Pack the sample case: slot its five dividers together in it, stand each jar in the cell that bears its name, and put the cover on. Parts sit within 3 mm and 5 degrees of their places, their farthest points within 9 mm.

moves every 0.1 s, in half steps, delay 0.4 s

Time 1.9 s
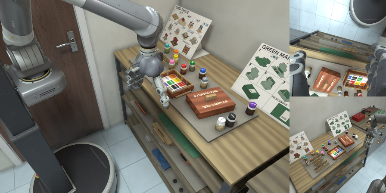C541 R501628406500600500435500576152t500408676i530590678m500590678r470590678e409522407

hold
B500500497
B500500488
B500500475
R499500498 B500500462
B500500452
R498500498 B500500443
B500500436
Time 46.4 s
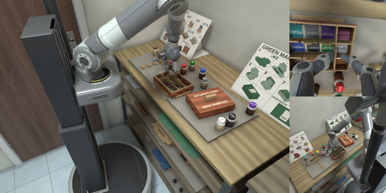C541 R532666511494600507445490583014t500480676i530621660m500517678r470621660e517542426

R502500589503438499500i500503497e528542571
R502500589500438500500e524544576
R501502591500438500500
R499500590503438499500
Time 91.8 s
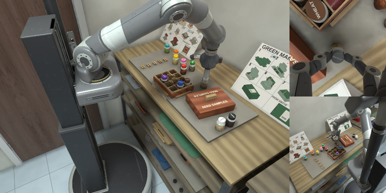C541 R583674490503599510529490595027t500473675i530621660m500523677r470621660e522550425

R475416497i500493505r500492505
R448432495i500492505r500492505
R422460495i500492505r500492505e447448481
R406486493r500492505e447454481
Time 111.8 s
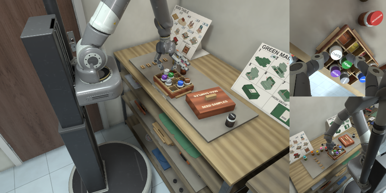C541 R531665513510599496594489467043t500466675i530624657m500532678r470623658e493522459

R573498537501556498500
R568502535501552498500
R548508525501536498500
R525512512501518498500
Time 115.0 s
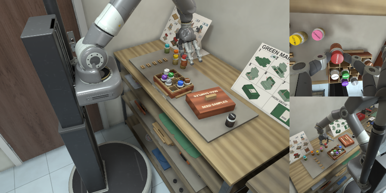C541 R558654525505599491540490409026t500473675i530607670m500522677r470607671e500531469

R481502422500558500500
R484504427499552502500
R491512451497534501500
R495518479497514501500
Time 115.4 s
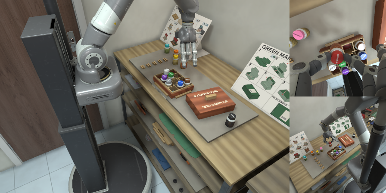C541 R553651506500600490493490401026t500473675i530599675m500522677r470603673e495524461

R498514495500504500500
R499504497500500500500
hold
hold
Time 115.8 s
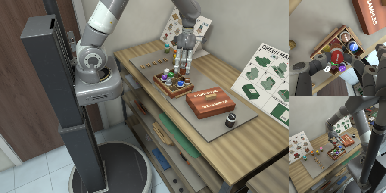C541 R551654497497599490471489405026t500473675i530599675m500522677r470603673e493522458

R501500503
hold
R500508500
R500522500503500499500
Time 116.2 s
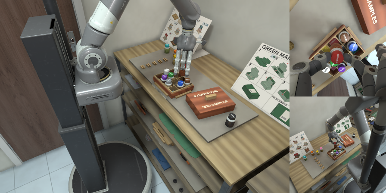C541 R551654497497599490471490405026t500473675i530599675m500522677r470603673e493522458

R500536500
R501544498503500499500
R500550500
R500552500
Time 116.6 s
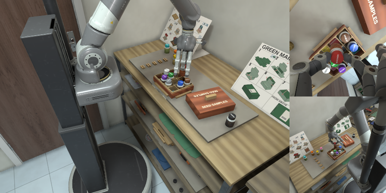C541 R551658497497600491471491405026t500473675i530599675m500522677r470603673e494523459

R500546500
R500532500
R501518498t500506499m500492498r500503498
R498508499t500499500m500499500r500501500
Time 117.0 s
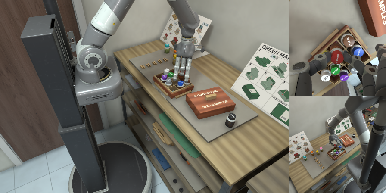C541 R551668497497600492471491405026t500473675i530599675m500522677r470603673e499527461

Rt500498500m500501500
R500500500t500497500m500502500
Rt500497500m500503500r500500501
Rt500494500i500507496m500508500r500506496
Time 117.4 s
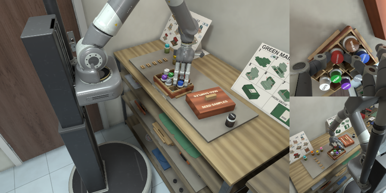C541 R552673497498600492471491405027t500472676i530599675m500523678r470603674e502529463

Rt500496500i500514491r500514491
Ri500515491r500515489
Ri500515490r500513491
R500490500i500513490r500510492e500496489
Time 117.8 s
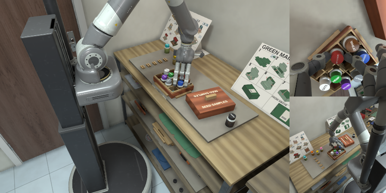C541 R552673497498600492471491405038t500467676i530602673m500528678r470606671e502529463

R500474500i500508494
R505458487500494500500i500505496r500504497
R517450468500482500500i500503497
R532460441500470500500
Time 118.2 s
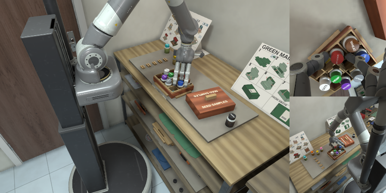C541 R552672497498600492471491405042t500466676i530619662m500532678r470620661e502529462

R545482419499458502500r500501499
R554498407499450502500i500501499r500502498
R554502405500448500500
R552500406498448499500e514506441
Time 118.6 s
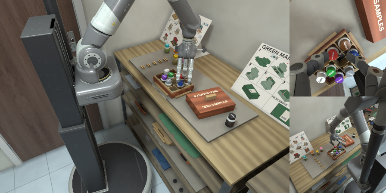C541 R557662488500600491488491401043t500466676i530624658m500532678r470623659e498525455

R552498406498448499500
R554500405500448500500
R552500405500448500500r500503497
R552500405499448497500
